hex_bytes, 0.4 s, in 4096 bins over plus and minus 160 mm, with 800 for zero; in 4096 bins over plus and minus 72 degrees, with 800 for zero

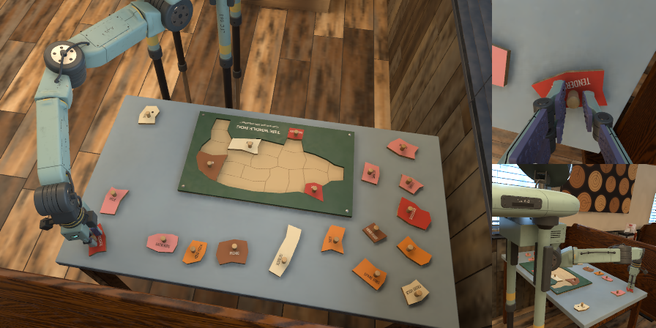R -426 1036 380, 0 100 0, 16 0 -99, 19. Base. Camera 1069, 0 86 51, 100 0 0

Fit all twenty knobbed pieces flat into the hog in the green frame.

800800800800800800EF7800800800
